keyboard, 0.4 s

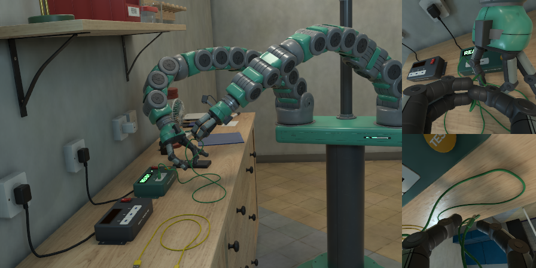R -74 409 1375, 43 80 -41, 70 -1 71, 62, tips 0 -19 146, 12 103 128, -12 18 147. L -45 320 1363, -76 62 -22, 12 47 88, 0, tips 0 7 130, 12 -3 130, -12 -2 132. Camera 1279, -2 22 98, 100 8 0

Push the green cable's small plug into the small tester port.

R> x13 thumb 0 9 0 middle 0 -11 0
